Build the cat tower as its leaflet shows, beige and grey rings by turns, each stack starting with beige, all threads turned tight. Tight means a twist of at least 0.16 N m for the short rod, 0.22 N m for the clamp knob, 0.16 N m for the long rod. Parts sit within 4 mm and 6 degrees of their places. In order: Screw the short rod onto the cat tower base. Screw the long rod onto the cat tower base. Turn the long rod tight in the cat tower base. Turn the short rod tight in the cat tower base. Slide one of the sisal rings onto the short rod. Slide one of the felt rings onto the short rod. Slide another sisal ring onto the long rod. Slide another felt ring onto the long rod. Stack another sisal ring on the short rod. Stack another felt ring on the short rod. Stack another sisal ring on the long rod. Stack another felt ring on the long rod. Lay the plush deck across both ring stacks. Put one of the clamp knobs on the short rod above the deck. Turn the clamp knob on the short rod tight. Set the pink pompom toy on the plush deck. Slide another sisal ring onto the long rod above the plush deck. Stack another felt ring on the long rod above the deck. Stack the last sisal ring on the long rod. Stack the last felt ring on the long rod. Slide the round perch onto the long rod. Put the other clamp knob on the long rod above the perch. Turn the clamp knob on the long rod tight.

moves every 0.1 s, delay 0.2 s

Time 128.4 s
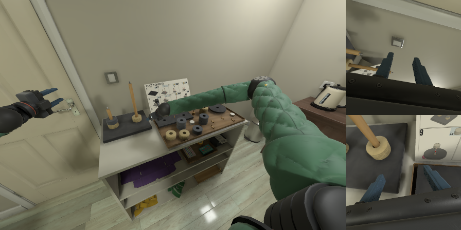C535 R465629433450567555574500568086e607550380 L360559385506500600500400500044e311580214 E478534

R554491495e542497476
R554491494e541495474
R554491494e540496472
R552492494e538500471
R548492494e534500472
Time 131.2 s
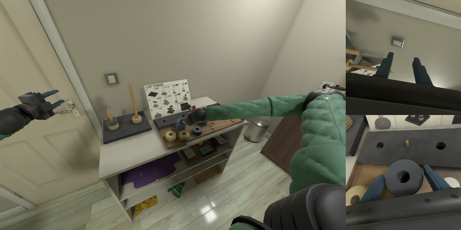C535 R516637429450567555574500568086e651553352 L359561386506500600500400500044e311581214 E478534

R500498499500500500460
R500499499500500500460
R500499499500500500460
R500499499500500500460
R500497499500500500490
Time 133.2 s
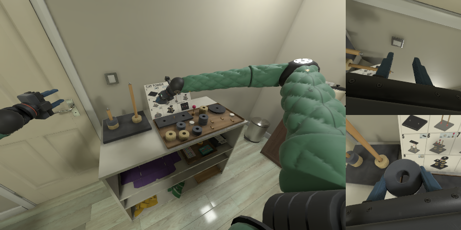C535 R478590436450567555574500568066e625528369 L359560385506500600500400500044e311580214 E478534

R459460506e456478514
R457461506e453481514
R457462507e451484513
R457465508e451484511
R454467508e447487511
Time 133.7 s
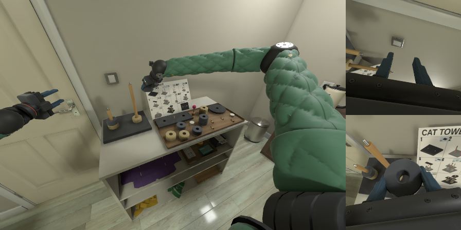C535 R455569440450567555574500568066e604516375 L360560385506500600500400500044e311580214 E478534

R454477508e448491510
R458487508e449497510
R473499505
R490507501
R501506500
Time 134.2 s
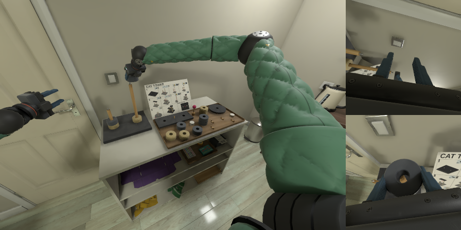C535 R431556445450567554574500568066e581508380 L360560385506500600500400500044e312580214 E478534

R503501499
hold
hold
hold
hold
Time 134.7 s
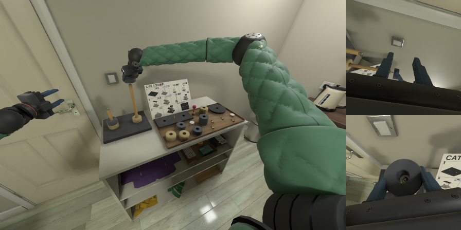C535 R428559445450567555574500568066e578509380 L360560385506500600500400500044e312580214 E478534

hold
hold
R503498500
R504498500
hold
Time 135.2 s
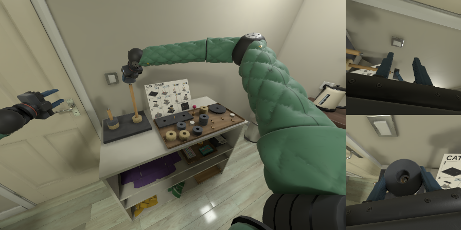C535 R428559445450567555574500568066e578509380 L360560385506500600500400500044e312580214 E478534

R503498499
hold
hold
R498503500501500501500
R495507500
R497511500501500501500
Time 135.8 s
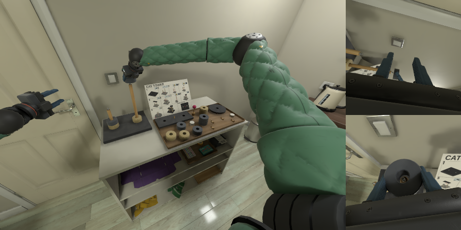C535 R429559446450567555574500568066e578510381 L360560385506500600500400500044e312580214 E478534

R500514499
R502521499e492512505
R502529499e490515506
R502541499e489524509
R501551499e490529510
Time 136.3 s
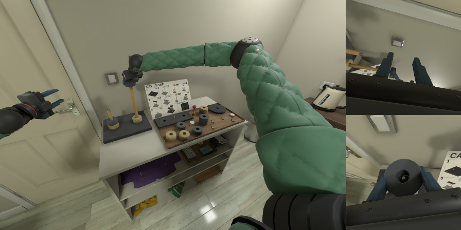C535 R427568446449566556574500568066e577514382 L360560385506500600500400500044e312580214 E478534

R501557499e488534511
R502556499e488535510
R502556499e488536509
R502556498e488536508
R502556498e486539508
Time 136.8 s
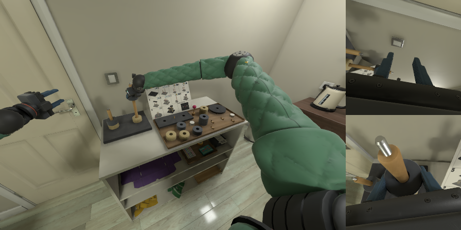C535 R427596446449566556574500568066e575529386 L360560385506500600500400500044e312580214 E478534

R501554499e486539507
R501549499e488535505
R501541499e487531504
R502528499e488524503
R502515499e491514501
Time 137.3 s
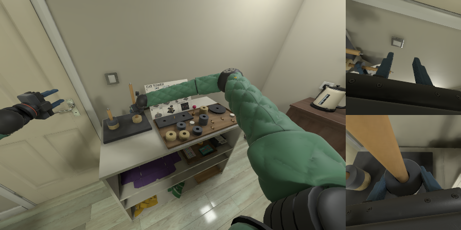C535 R427625446449566556574500568066e572547389 L360560385506500600500400500044e312580213 E478534

R502507499
hold
hold
R502499499
hold
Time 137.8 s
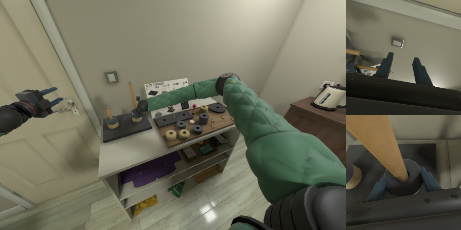C535 R427630446449566556574500568066e571548389 L360558385506500600500400500044e312579214 E478534

hold
R501498499
R500499499
hold
hold
hold
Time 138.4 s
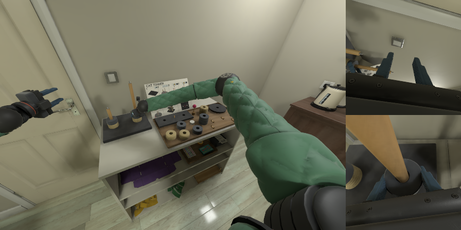C535 R427630446449566556574499568066e571548389 L360559385506500600500400500044e312579214 E478534

R501499499500500501520
hold
hold
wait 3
R504496497
R509493492
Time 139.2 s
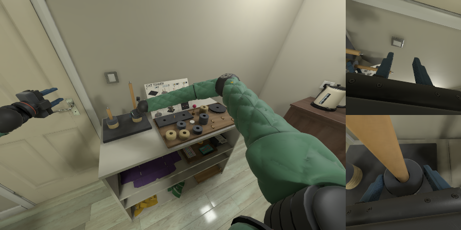C535 R427631446449565556574500568086e571549389 L360559385506500600500400500044e312579214 E478534

R519487486
R530482480e524491496
R542482485e535487493
R549486497e536492492
R553490509499500499500e539494490
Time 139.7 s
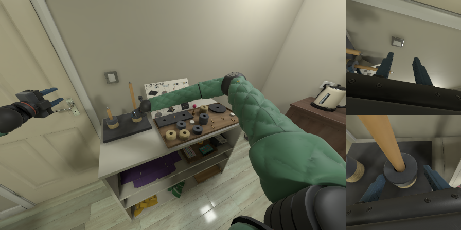C535 R436625439449565556574500568086e585544387 L360558385506500600500400500044e312579214 E478534

R553492514e537494489
R552493515e535496488
R553493515e536493486
R554492515e535493485
R554491515e534493484
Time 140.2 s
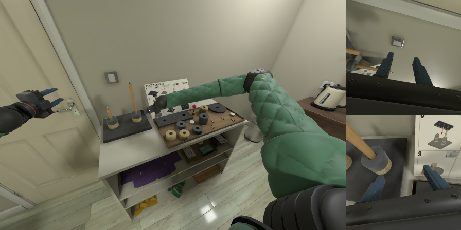C535 R460621444449566555574500568086e603541381 L360559385506500600500400500044e311579214 E478534

R553492515e531494484
R552493514e528494484
R552493515e526494484
R553493515e527498483
R554493515e529508482
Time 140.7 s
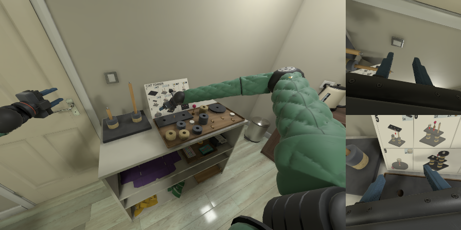C535 R491617453449566555574500568086e628537369 L359558385506500600500400500044e311579214 E478534

R553493514e527509482
R554496515e525507482
R553496515e523512483
R552497514e522513483
R553499514
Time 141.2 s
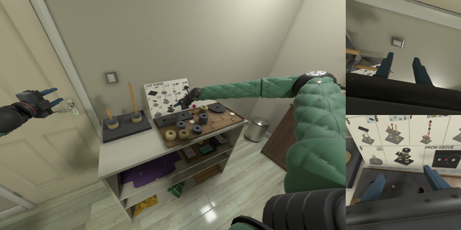C535 R516615461449566555574500568086e642539359 L359559385506500600500400500044e311579214 E478534

R552499515500500499500
R553502515
R552504514
R552506514e508507492
R549507513
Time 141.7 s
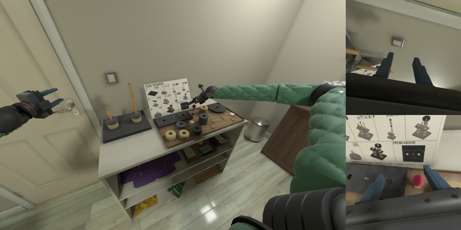C535 R546616470450567555574500568086e656547346 L359559386506500600500400500044e311579214 E478534

R542508512
R534509508
R524506506
R512502503
R505500500
